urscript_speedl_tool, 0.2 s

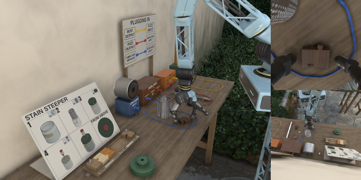R 259 659 1093, 3 100 1, 95 -3 30, 75, tips 0 -50 176, 30 124 157, 0 48 178, -30 124 157. Camera 690, -1 40 92, 100 3 0

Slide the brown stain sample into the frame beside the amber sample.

speedl(in_tool([0.000, 0.000, 0.000, 0.00, 0.00, 0.00]), a=5)
rq_move(131)
set_thumb([0.000, 0.013, 0.000])
set_index([0.000, 0.000, 0.000])
set_middle([0.000, -0.008, 0.000])
set_ring([0.000, 0.000, 0.000])
